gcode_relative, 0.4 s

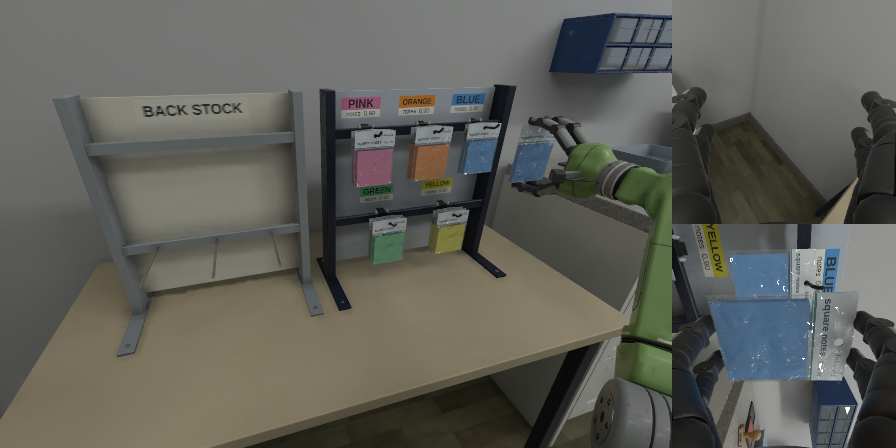R 729 -460 338, 98 21 0, 0 0 100, 112, tips 18 -64 147, 18 65 147, -18 64 147, -18 -63 147. L 325 586 372, 52 83 -20, 85 -48 21, 126, tips 18 74 147, 18 -74 147, -18 -74 147, -18 74 147. Base. Head -5 27. Camera 124 -8 511, 89 -8 -46, -9 -100 0

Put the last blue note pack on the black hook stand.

T1 G91 G1 X29.9 Y34.8 Z-0.5 A0.1 B0.6 C1.0 S97.7
T2 G91 G1 X0.1 Y0.4 Z-0.2
